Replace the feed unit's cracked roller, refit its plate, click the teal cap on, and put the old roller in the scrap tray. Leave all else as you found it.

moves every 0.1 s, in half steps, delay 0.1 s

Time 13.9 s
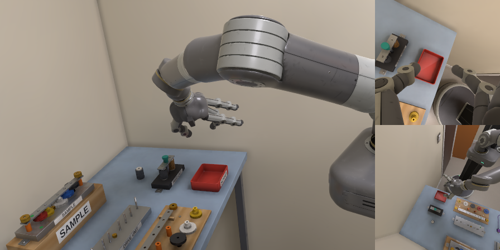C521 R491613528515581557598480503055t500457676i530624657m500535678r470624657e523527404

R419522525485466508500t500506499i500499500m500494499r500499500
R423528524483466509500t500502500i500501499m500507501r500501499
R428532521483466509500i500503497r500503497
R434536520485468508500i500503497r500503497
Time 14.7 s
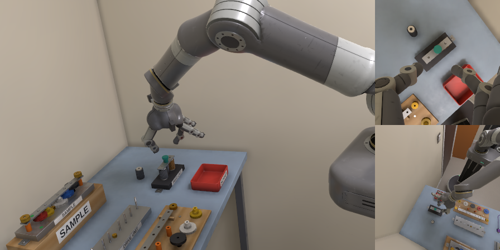C521 R465627536487591540589493545055t500460675i530621661m500538678r470621661e522520433

R498510500i500503497r500503497
hold
Ri500505496r500505496
Ri500505496r500505496
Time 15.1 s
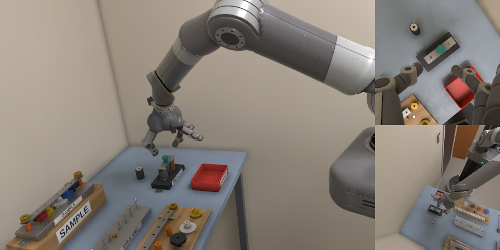C521 R464629536485591538587494548055t500460675i530619662m500538678r470619662e523520436

hold
R500502502t500503500m500497500
R498508510t500504500m500496500
R495518521t500504500i500501499m500496500r500501499
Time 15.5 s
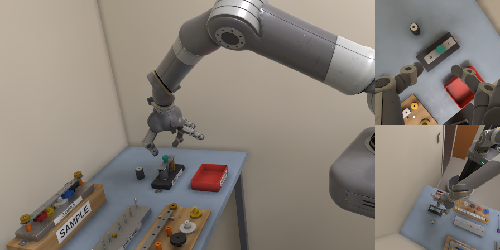C521 R464629537485591538588494548051t500461675i530624658m500536678r470624658e522520437

R491526532t500504500m500496500
R489530536500500502500t500504500m500496500
R489530536t500504500m500496500
R491532534m500496500
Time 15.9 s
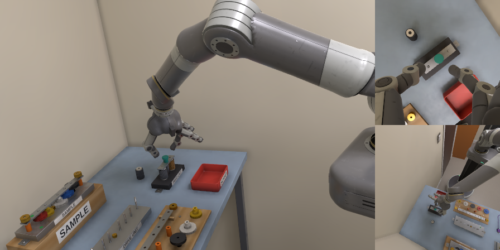C521 R462636544485591538588495548042t500466675i530625657m500531678r470625657e520526444

R494530525t500515496i500496503m500477493r500496503
R496530513t500503500i500499500m500495499r500499500
R499524504t500499501i500501499m500505502r500501499
R500518500
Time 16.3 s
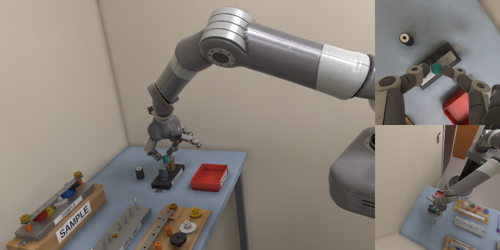C521 R461642548485591538588495548024t500473674i530622658m500520675r470622658e518530448

R500510500
hold
hold
Rt500503500m500496500
Rt500505500m500494500
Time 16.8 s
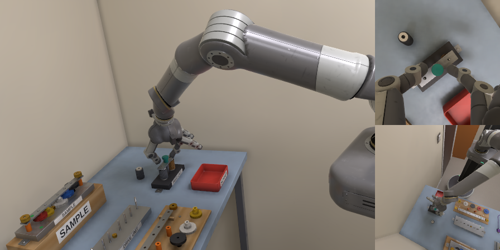C521 R461643548484591538588495548036t500469676i530625657m500528678r470625657e518532448

hold
Rt500505500m500494500
Rt500505500m500494500
Rm500494500
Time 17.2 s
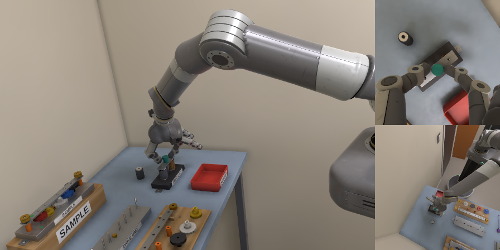C521 R461643548484591538588495548023t500475676i530625657m500521679r470625657e518532448

Rt500504500m500499499
Rt500505498i500499501m500490496r500499501
Rt500520492i500494505m500468485r500494505
Rt500532483i500493506m500450469r500493506
Rt500537479i500492506m500445461r500492506
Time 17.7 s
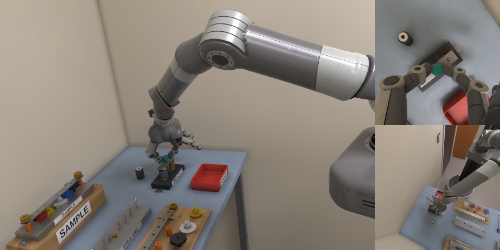C521 R461643548484591538588495548017t500478675i530620661m500518678r470620661e518532448

Rt500537479i500492506r500492506
R500496498i500492506r500492506
R500494500t500536480i500492505r500492505
R500492500i500492505r500492505
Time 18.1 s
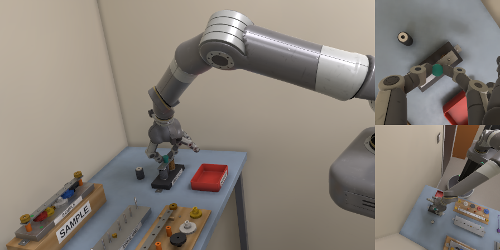C521 R461644548485591538588495548016t500479675i530612667m500518677r470612667e518532448

R500490500i500492505r500492505
R500488498i500492505r500492505
R500486498i500492505r500492505
R500484498i500493503r500493503
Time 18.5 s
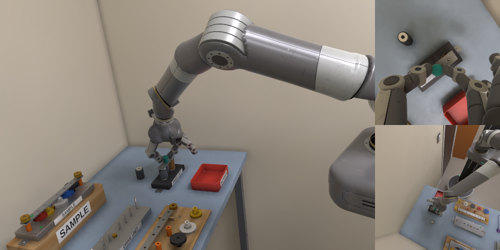C521 R461643548485591538588495548016t500479675i530601674m500518677r470601674e518532448

R500480498
R502490498
R502494500i500498501r500498501
R502486500
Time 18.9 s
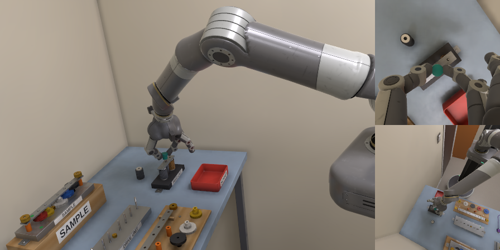C521 R461640548484591538588495548016t500479674i530596675m500518677r470596675e518530448

R502478500
R500476500
R500484500
R500492500
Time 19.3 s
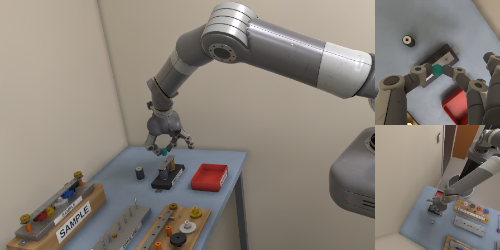C521 R461635548484591538588495548016t500479674i530595676m500518677r470595676e519528447

hold
hold
R517500505500492500500
R536502511500482498500t500532484i500499500m500450468
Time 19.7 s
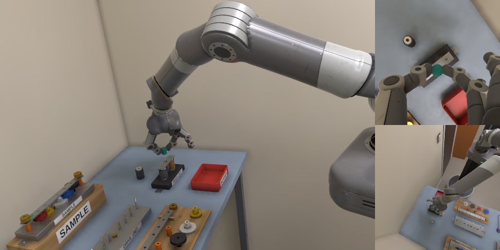C521 R462635548484591538586495550016t500479674i530595676m500518677r470595676e520526448

R555514518502474498500t500527487m500457475r500499500
R566528520502468498500t500524489m500460478
R564544518502464498500t500522491m500463481
R555554516502464498500t500521492i500501500m500465483r500501500
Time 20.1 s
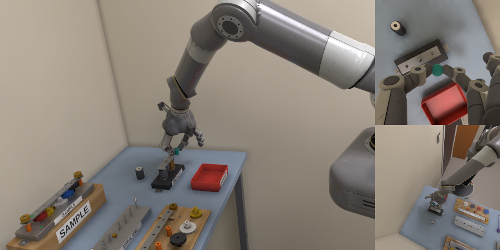C521 R475641552477591535572492569016t500479675i530593676m500518678r470593676e529517460

R542566512502464498500t500520492m500467484
R528570508502466500500t500519492m500468485
R515562506500476500500m500469485
R507550503500486500500m500470486
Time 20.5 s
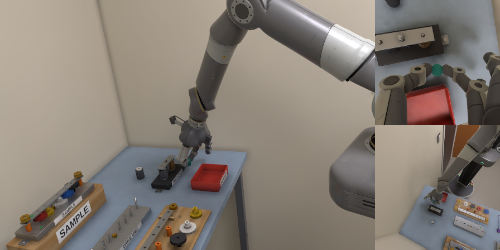C521 R481654554471591530555490583017t500478675i530595676m500518678r470595676e537517476

R502534498500492500500t500518493
R502522498
R500510502m500471486
R500504500
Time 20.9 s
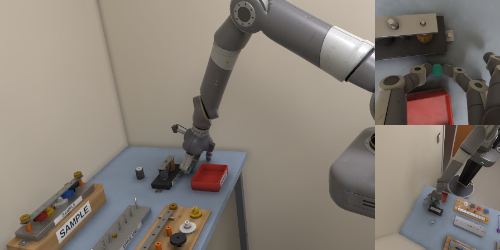C521 R482661554470591529551490585017t500478675i530595676m500518678r470595676e540521484

hold
Rm500471487
Rt500513495m500478491
Rt500505499m500492498
Rt500499500m500501500
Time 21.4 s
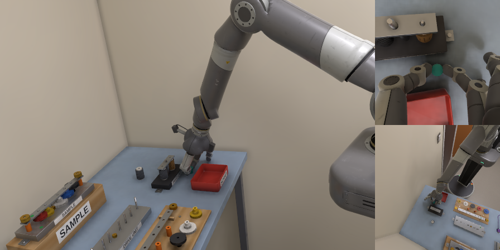C521 R482661554470591528551490585017t500478675i530595676m500518678r470595676e540521484

Rt500498500m500501500
Rt500496500m500502499
Rt500495500m500503499
Rt500492500i500515492m500507499r500515492
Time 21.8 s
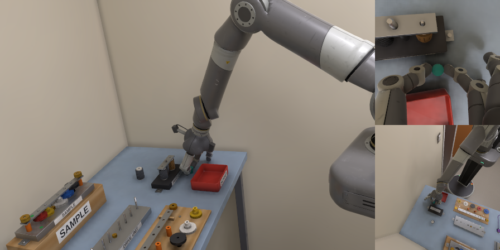C521 R482661554470591528551490585022t500477675i530595676m500522678r470595676e540521484

Rt500491501i500517491m500506500r500519489
Rt500490501i500517490m500503500r500522486
Ri500516489r500515489
R500500500t500493502i500513490r500511492
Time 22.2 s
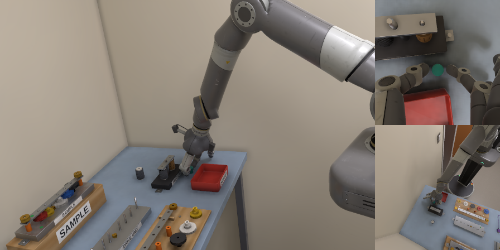C521 R482661554470591528551490585034t500470675i530613667m500527678r470616664e540521484

R500486498t500494502i500509493r500506495
R500470498r500504497
R500460500t500502500
R500464502t500505499i500502498
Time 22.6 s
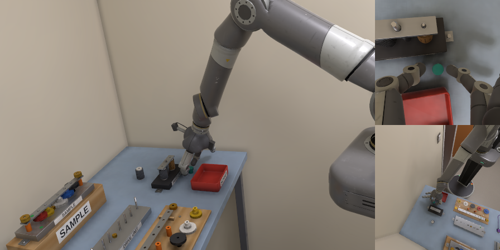C521 R482658553470591528551491585040t500464676i530623659m500527678r470624658e540519482

R500480500t500506499i500501499
R500494502
hold
Rt500501500
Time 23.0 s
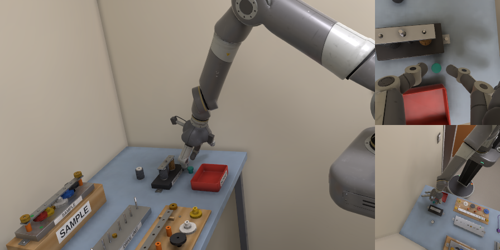C521 R482653553470591528551490585035t500469676i530624657m500527678r470625657e540516480

Rm500501500
Rt500491504m500509503
Rt500471507m500529506
Rt500452504m500549503
Rt500448497m500551497
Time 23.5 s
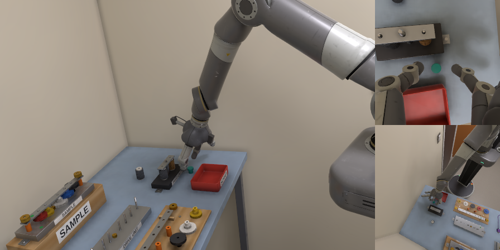C521 R482653554470591528551490585070t500454681i530624657m500547683r470625657e540516480

Rm500535494
Rt500479494
hold
hold
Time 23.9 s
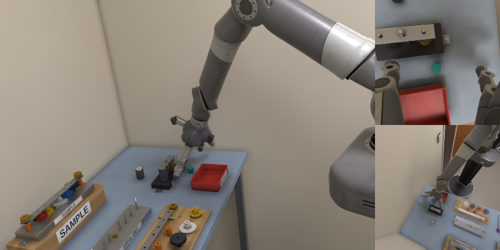C521 R482653554470591528551490585153t500409677i530624657m500590678r470625657e540516480

R500482500496510499500t500502499m500496500
R498462500492522499500t500511499m500488500
R494446499490530500500
R494440499490534498500t500509499m500490499
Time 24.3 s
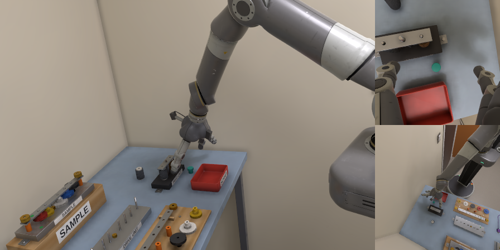C521 R482648553473592528560494580142t500416677i530624657m500581679r470625657e538515475

R492436499490536498500t500508499m500490499
R491436497490536498500t500507500m500489500
R488438498490534498500t500507500m500488500
R486440500487534496500t500507500m500488500
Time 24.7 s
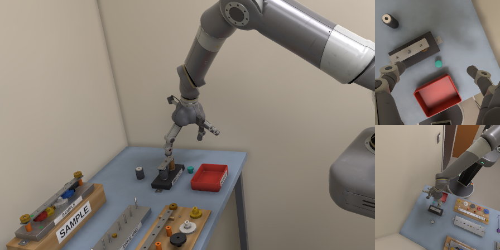C521 R480634553481595526579499561120t500425676i530624657m500568678r470625657e532514463

R482442499487534496500t500507500m500488500
R477444495488534498500t500508500m500488500
R470446492488536498500t500508499m500488500
R465454493490536498500t500509499m500488495
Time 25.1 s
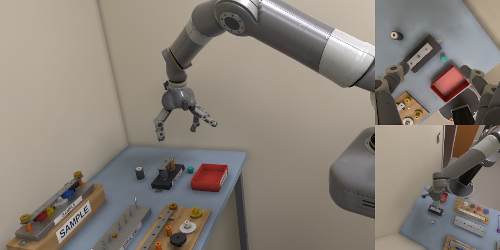C521 R476621552488597521593503537097t500433676i530624657m500553678r470625657e529516458

R454476491490534498500t500509500m500488490
R450498490488532498500t500510500m500487483
R456526493488532498500t500510500m500490487
R467546495488534500500t500510499m500497492
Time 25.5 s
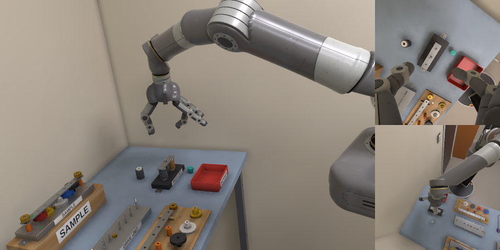C521 R465619550496599514600503508066t500445676i530624657m500534662r470625657e522528461

R477556495488534500500t500512492m500499498
R483558497488534500500t500512488
R490560500490534500500t500512484
R494558501490534500500t500510493i500499501m500495499
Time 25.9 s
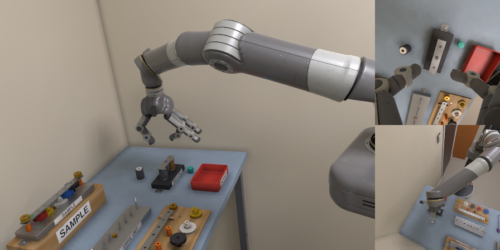C521 R461631549500600506598501481050t500461665i530624657m500533660r470625657e519542467

R496550501490528500500t500512500i500496504m500481493r500497503
R498538500492522501500t500497503i500500499m500501500r500500499
R500522500496512501500t500498496i500501499m500506502r500501499
Ri500504496r500502498
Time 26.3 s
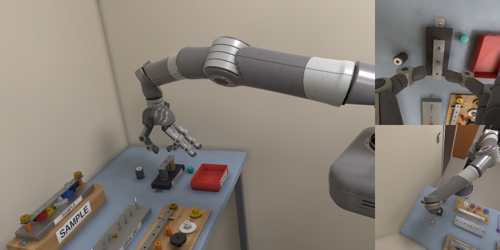C521 R460640549500600500593500464040t500465662i530621660m500529659r470624658e519549472

hold
hold
R502516500t500502500i500503497m500496500
R504532499500500502500t500503500m500495500
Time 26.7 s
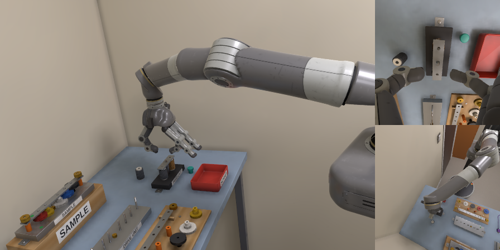C521 R460640549500600500594500465044t500465658i530622660m500532660r470625657e519549472

R504540499t500503500
R500536500t500504499i500503497m500497499r500499501
R500530502t500510497i500500499m500488495r500494505
R502522502t500502499i500503497m500496499r500500501
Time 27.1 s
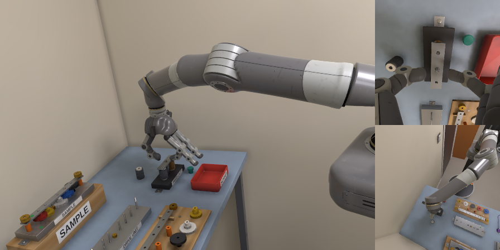C521 R461648548500600500594500465035t500469657i530621661m500527659r470624657e518552472

Rt500506498i500502498m500490497r500496503
Rt500498502i500505496m500506503r500503497
hold
hold
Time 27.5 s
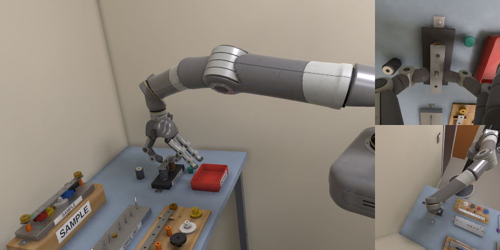C521 R461650549500600500594500465026t500473657i530620662m500522658r470622659e518554472

R500500500t500505500i500504496m500496501
Rt500507500m500495500
Rm500495500
Rt500504500m500495500
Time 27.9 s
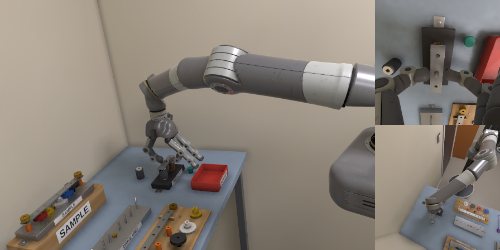C521 R461650549500600500594500465023t500476658i530621660m500522660r470624657e518554472

R500500500t500498500m500495500
Rm500495500
Rt500500499m500498499r500500501
Rt500503499i500501499m500497498r500497503
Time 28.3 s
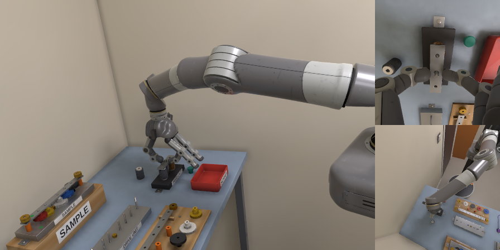C521 R461650549500600500594500465019t500476658i530621661m500518660r470624657e518554472

Ri500499501r500494505
R500498500t500504499i500498501m500495498r500493506
R500496500i500499501r500492506
R500492500i500498501r500492506
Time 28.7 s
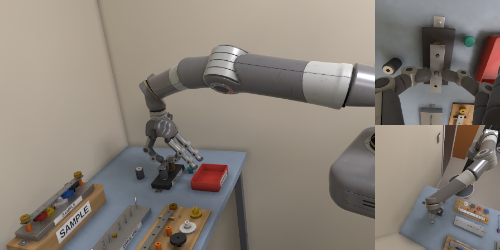C521 R461650549500600500594500465017t500477658i530618663m500517660r470617663e518553472

R500484500t500504498i500495504m500494497r500493505
R500478500t500505498m500493497r500492505
R500476500i500493505m500492497r500492505
R500474500t500506497m500491496r500492505
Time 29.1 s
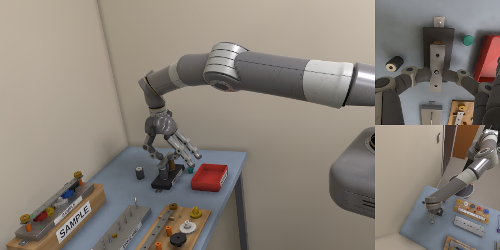C521 R461646549499600500594501465016t500478658i530613667m500517660r470608669e518551472

R500474500i500495503m500490495r500493504
R500482500t500507497i500494503m500489495r500493504
Ri500493504r500494503
Ri500493504r500495502
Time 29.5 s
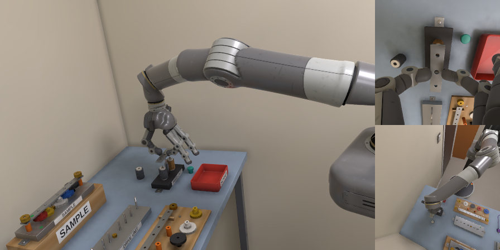C521 R461642549499600500594501465016t500478658i530606671m500517660r470600674e519549472

R502500500i500492504r500496502
hold
Ri500506496r500506497
Ri500507496
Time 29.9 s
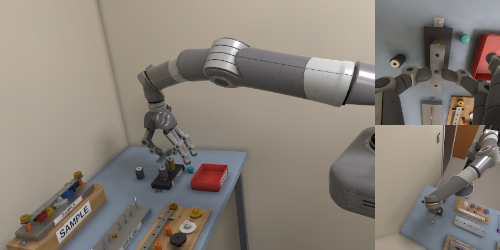C521 R461642549499600500594500465016t500478659i530598675m500517661r470596676e519549472

Ri500507496r500507497
Ri500506496r500507496
Ri500506496r500506496
Ri500506496r500506496
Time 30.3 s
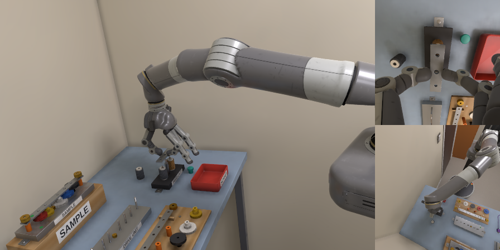C521 R461643549500600500594500465016t500478659i530607669m500517661r470605671e519549472

Ri500506496r500506496
Ri500506496r500506496
hold
hold
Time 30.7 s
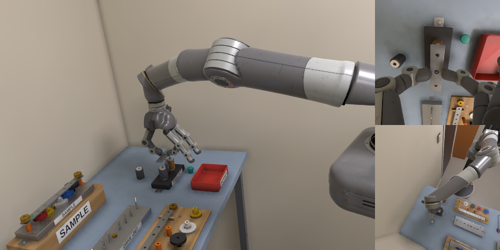C521 R461643549500600500594500465016t500478659i530615664m500517661r470613666e519549472

R500482500500496500500
R504462501500492500500
R515438508500488500500
R528426514500486500500
